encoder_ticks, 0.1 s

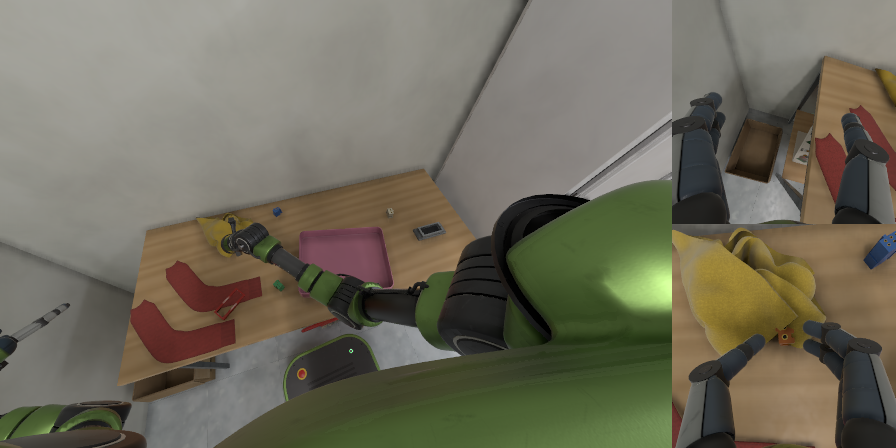R joints -36 21 77 -160 49 -71, 628 153 59, 57 0 -82, -3 -100 -2, 41, tips 0 -30 145, 12 29 146, -12 29 146. L joints 66 32 72 69 -112 35, 497 682 184, 79 3 -61, 10 -99 8, 126, tips 0 75 145, 12 -74 147, -12 -74 147. Torso joints 608. Base. Camera 99 -23 821, 51 -21 -84, -37 -93 0
1640,2286,2922,223,2600,1236,41,0,-30,145,12,29,146,-12,29,146,2801,2410,2866,2834,770,2448,126,0,75,145,12,-74,147,-12,-74,147,608,0,0,2048

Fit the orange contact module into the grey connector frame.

1642,2290,2907,228,2590,1228,41,0,-30,145,12,29,147,-12,29,147,2801,2410,2866,2834,770,2448,126,0,75,145,12,-74,147,-12,-74,147,608,0,0,2048
